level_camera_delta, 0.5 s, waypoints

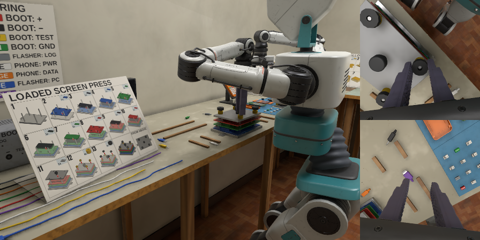R 406 243 1399, 0 100 0, 100 0 7, 40. L 248 282 1079, 0 100 0, 16 0 -99, 29. Base. Camera 390, 0 28 96, 100 1 0

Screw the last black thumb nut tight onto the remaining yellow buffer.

R500500500 L500499501500636500493 B500500500
